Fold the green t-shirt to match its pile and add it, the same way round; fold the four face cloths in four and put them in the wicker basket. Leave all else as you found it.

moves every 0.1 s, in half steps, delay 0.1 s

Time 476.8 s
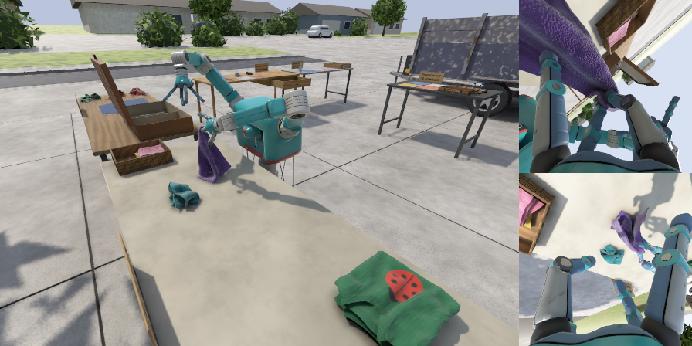C529 R405570561505592462550464421041t500473623i596500609m500527623r406500610e416533652 L432596539432538563432500427000t500509626i583500619m500496627r424500622e535555487

R502496501500498500500 L502496501
R500496503500496500500r498500498
R498496506499492502500 L503496500498500499500
R496494507497490503500 L503494500495500496500
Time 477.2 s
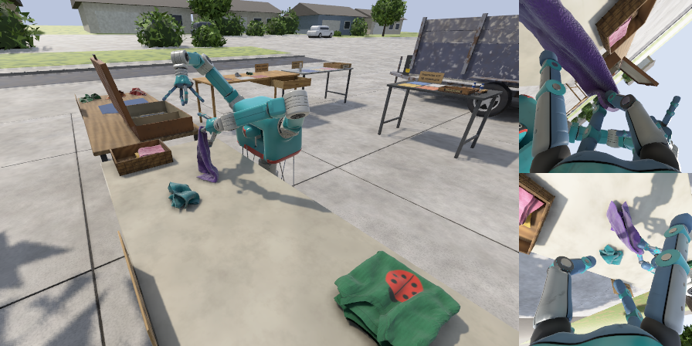C529 R405570561506592462551464422040t500473623i596500609m500526623r404500608e416534652 L432596539432538563432500427000t500509626i583500619m500496627r424500622e535555488

R494492510496486505500 L504492501494500495500
R494492513496482505500 L504490501495500493500
R493494515496480505500 L506488500495500493500
R491496514495478506500 L507484498492500494500
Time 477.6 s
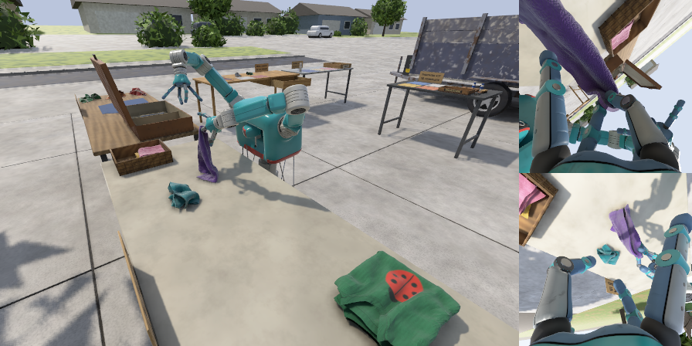C529 R404569564508591460561464430040t500473623i596500609m500526623r403500608e414535654 L433595539434543562432500427000t500509626i583500619m500496627r424500622e535551490

R491498516491476505500 L507482498489500491500
R492498519486474504500 L508478499489500488500
R489500522483474501500 L508474499488502487500e502468528
R489502522480474502500 L510470498486502486500e502472528
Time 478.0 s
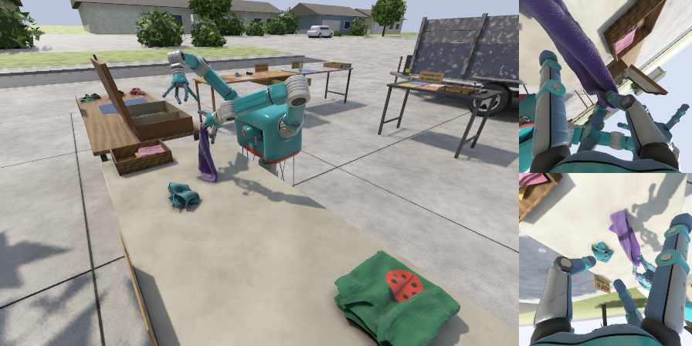C529 R401569567513588455574461445040t500473623i596500609m500526623r403500608e410537659 L434592538438552558431500427000t500509626i583500619m500496627r424500622e536544496

R489504522482472503500 L509464495484502484500e501470530
R491504524482472503500 L511456499484502484500e501472530
R493504520482474500500 L511454499484500484500e501474527
R493508518483474501500 L513452497484500484500e498478524
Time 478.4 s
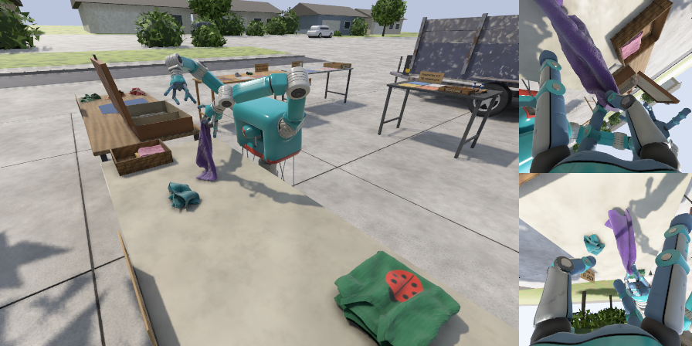C529 R399571571522581446584456468040t500473623i596500609m500526623r403500608e404543668 L436584537446566552430499428000t500509626i583500619m500496627r424500622e537537502

R496508515482472503500 L511450496484502484500e495482522
R500508513480472502500 L511450499484502484500e489486519
R502510510478478505500 L511450499484502484500e486488517
R506512505474482507500 L513452497484502484500e483490514
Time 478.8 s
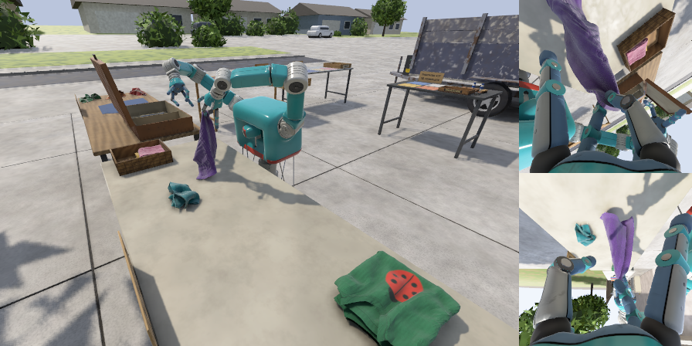C529 R399573574532574441589455492040t500473623i596500609m500526623r403500608e399549673 L439574536455577544430499429000t500509626i583500619m500496627r424500622e536533507

R507516504471484507500 L513454497484502484500e481492513
R507520504471486507500 L511458496486504486500e478496510
R510524503471486507500 L511460496488504487500e477498509
R513526500471486507500 L511462496488504487500e478498508
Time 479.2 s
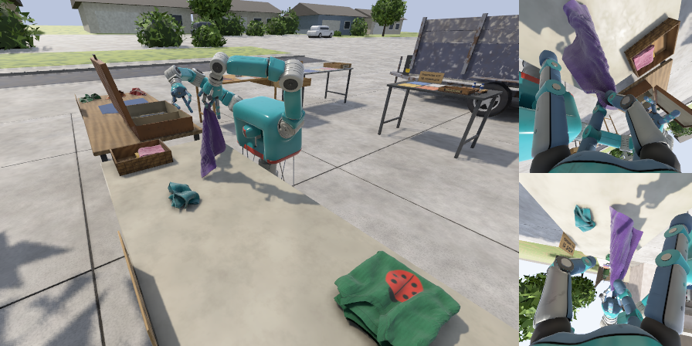C529 R400577575536561430591460512040t500473623i596500609m500526623r403500608e396556681 L441565535465587536428500430000t500509626i583500619m500496627r424500622e532532510

R514530499469486506500 L511462496488504487500e475498508
R514532499469486506500 L511464496488504487500e476496513
R515536497471484507500 L511464496488504487500
R518538494471484507500 L513462497488504490500
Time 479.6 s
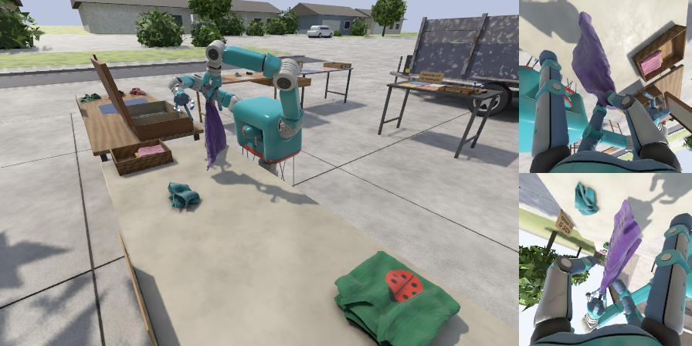C529 R403584574542546422590469530040t500473623i596500609m500526623r403500608e393565686 L444558533475593528427500432000t500508626i583500619m500496627r424500622e527531512

R521542491471484507500 L513462497488504490500
R523544491469486508500 L511466496489504488500
R522546490471486507500 L509470495489504488500
R523544488471486507500 L508474496489504491500
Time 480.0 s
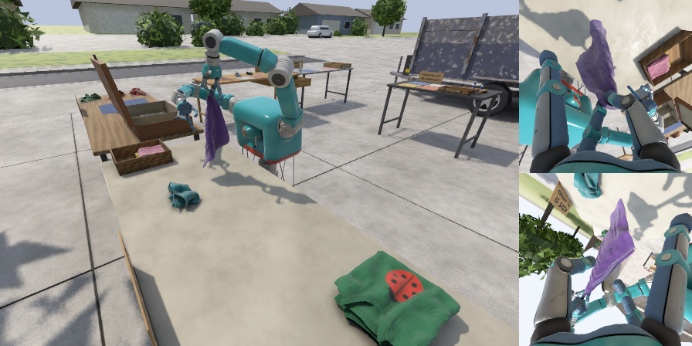C529 R408593572549531418587483546040t500473623i596500609m500526623r403500608e389576687 L446551532484597520425501434000t500508626i583500619m500496627r424500622e522529517

R523538488476488506500 L508478499492504494500
R519530490481490505500 L508482499494502495500
R514520493486494504500 L507486498495502496500
R508514496492496501500e495516496 L503492500497500497500
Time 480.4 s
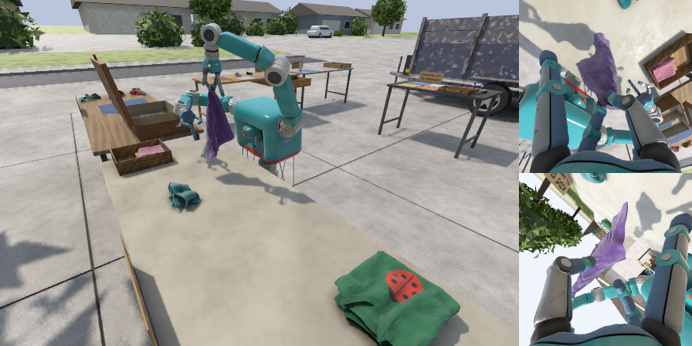C529 R412601569555519419583495555040t500473623i596500609m500526623r403500608e385590685 L448547531489598515423501436000t500508626i583500619m500496627r424500622e518528521

R506504500e498504496 L502494501498500499500
R504500501499500502500
hold
R502496501
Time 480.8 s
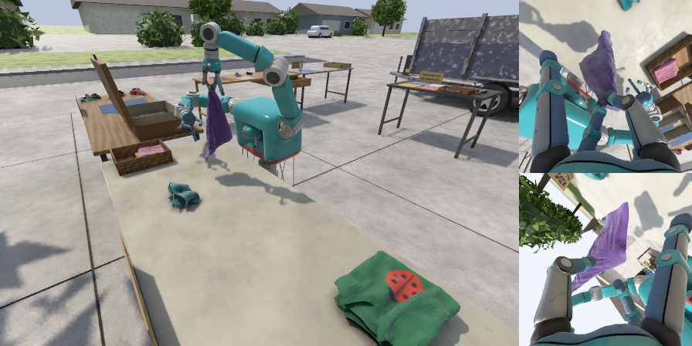C529 R413603569556517419583497556040t500473623i596500609m500526623r403500608e385592684 L448546531490599514423501436000t500508626i583500619m500496627r424500622e517528522

hold
hold
hold
hold
